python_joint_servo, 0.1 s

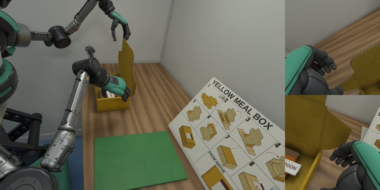R joints 61 51 -45 130 50 -81 75, 489 -85 942, 2 39 -92, 100 -7 0, 60, tips 15 9 124, 21 84 125, 4 84 125, -13 85 122, -28 86 110. L joints 78 36 -24 91 57 -102 26, 599 220 1077, -6 -20 -98, -99 12 4, 37, tips 15 -21 124, 21 -73 125, 4 -74 125, -13 -75 122, -27 -77 109. Torso joints 191. Base. Camera 337 -627 1350, 39 72 -58, 91 -38 13
right.servo_j([1.065, 0.884, -0.794, 2.264, 0.866, -1.416, 1.302])
right.gripper.move(0.060)
right.move_thumb(0.015, 0.009, 0.124)
right.move_index(0.021, 0.084, 0.125)
right.move_middle(0.004, 0.084, 0.125)
right.move_ring(-0.013, 0.085, 0.122)
right.move_little(-0.028, 0.086, 0.110)
left.servo_j([1.354, 0.623, -0.418, 1.588, 1.002, -1.784, 0.448])
left.gripper.move(0.037)
left.move_thumb(0.015, -0.021, 0.124)
left.move_index(0.021, -0.073, 0.125)
left.move_middle(0.004, -0.074, 0.125)
left.move_ring(-0.013, -0.075, 0.122)
left.move_little(-0.027, -0.077, 0.109)
torso.move(0.191)
base.move(0.000, 0.000, 0.000)

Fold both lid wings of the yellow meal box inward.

right.servo_j([0.917, 1.064, -0.647, 2.252, 1.030, -1.148, 1.251])
left.servo_j([1.365, 0.535, -0.482, 1.611, 0.946, -1.774, 0.535])
left.gripper.move(0.030)
left.move_thumb(0.015, -0.024, 0.124)
left.move_index(0.021, -0.069, 0.125)
left.move_middle(0.004, -0.069, 0.125)
left.move_ring(-0.013, -0.070, 0.122)
left.move_little(-0.027, -0.073, 0.109)
